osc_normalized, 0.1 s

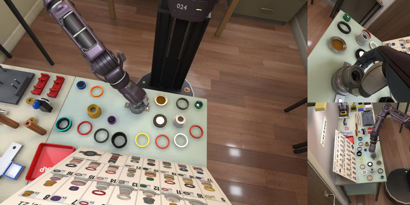R 427 -135 55, 0 0 -100, 28 96 0, 35, tips 13 15 104, 20 63 105, 5 63 105, -9 36 47, -18 35 43. Base. Camera 712 -69 621, -46 0 -89, -16 98 8

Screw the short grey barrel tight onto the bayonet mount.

[-0.003, -0.010, -0.005, -0.005, 0.000, -0.089, 0.49, 0.000, 0.000, 0.000, 0.000, 0.000, 0.000, 0.000, 0.000, 0.000, 0.000, 0.000, 0.000, 0.000, 0.000, 0.000, 0.000, 0.000, 0.000]
